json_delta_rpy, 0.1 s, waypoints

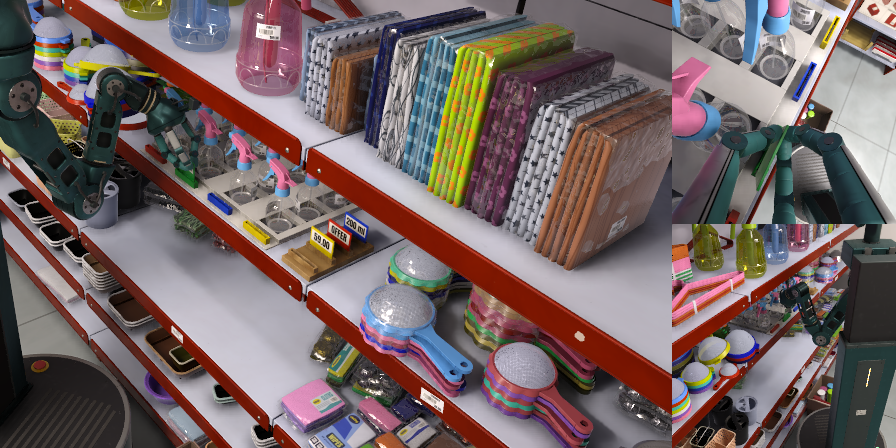R 331 280 427, 57 -14 -81, -49 -85 -20, 2, tips 0 -11 153, 7 4 151, -7 4 151. Base. Camera 940 -1126 1315, -14 82 -56, 96 25 12

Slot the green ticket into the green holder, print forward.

{"arm": {"position": {"x": 1.3, "y": -0.5, "z": -4.5}, "rotation": {"roll": -1.8, "pitch": -1.5, "yaw": -0.2}, "grip": 0.00, "thumb": {"thumb_x": 0.0, "thumb_y": 7.8, "thumb_z": -3.7}, "index": {"index_x": -5.5, "index_y": -2.7, "index_z": -2.8}, "middle": {"middle_x": 5.0, "middle_y": -2.4, "middle_z": -2.5}}, "base": {"forward": 0.3, "left": 0.0, "turn_left": 0.0}}
